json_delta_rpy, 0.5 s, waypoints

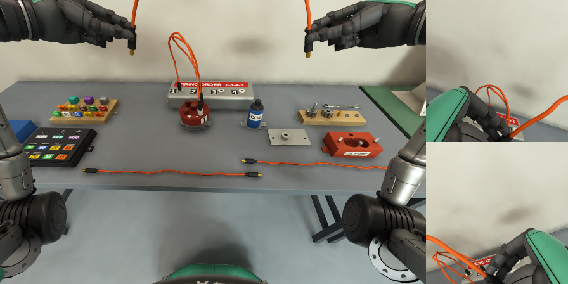R 503 -185 380, 21 89 -42, 97 -23 -1, 8, tips 15 33 124, 23 55 125, 5 58 125, -10 43 56, -22 42 51. L 501 187 382, 22 -88 -43, -97 -25 0, 8, tips 15 -29 125, 25 -51 126, 5 -54 126, -10 -43 56, -22 -42 51. Base. Camera 109 3 498, 66 2 -75, 3 -100 0

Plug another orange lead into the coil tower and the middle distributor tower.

{"right": {"position": {"x": 78.1, "y": -1.9, "z": -65.9}, "rotation": {"roll": 8.9, "pitch": -2.3, "yaw": 7.1}, "grip": 0.00, "thumb": {"thumb_x": 2.9, "thumb_y": 25.6, "thumb_z": -10.0}, "index": {"index_x": -2.7, "index_y": -13.0, "index_z": -5.4}, "middle": {"middle_x": 0.0, "middle_y": -12.5, "middle_z": -6.0}, "ring": {"ring_x": -0.1, "ring_y": 0.3, "ring_z": -0.2}, "little": {"little_x": 0.7, "little_y": -0.9, "little_z": 0.8}}, "left": {"position": {"x": 31.6, "y": -10.1, "z": -47.1}, "rotation": {"roll": 1.1, "pitch": 0.0, "yaw": -1.3}, "grip": 0.00, "thumb": {"thumb_x": 1.6, "thumb_y": -22.9, "thumb_z": -7.3}, "index": {"index_x": -3.3, "index_y": 10.3, "index_z": -4.1}, "middle": {"middle_x": -0.1, "middle_y": 10.5, "middle_z": -5.2}, "ring": {"ring_x": -0.1, "ring_y": -0.2, "ring_z": -0.1}, "little": {"little_x": 0.3, "little_y": 0.0, "little_z": -0.1}}, "base": {"forward": 0.1, "left": 0.0, "turn_left": 0.0}}
